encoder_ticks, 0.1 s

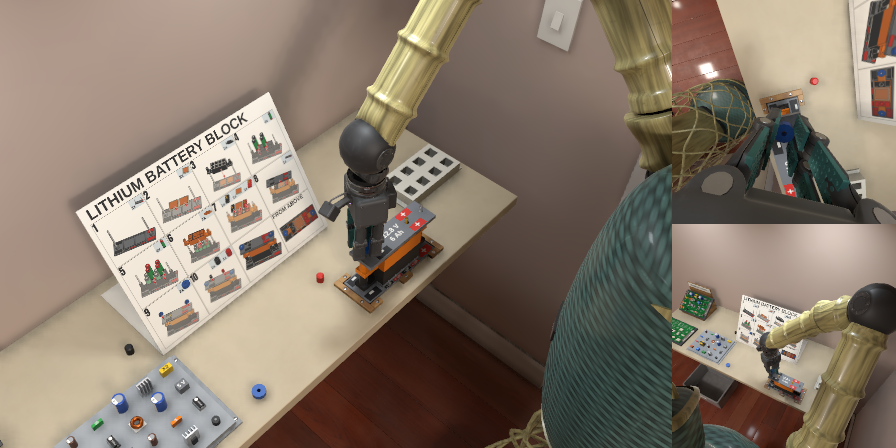R joints 144 18 31 129 -55 -39 26, 544 -88 985, -1 0 -100, 65 -76 0, 20. Torso joints 644. Camera 238 683 1964, 28 -60 -75, -91 -42 0
3687,2253,2399,3521,1423,1602,2339,20,644

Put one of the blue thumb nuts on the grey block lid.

3684,2248,2396,3521,1418,1609,2343,10,644
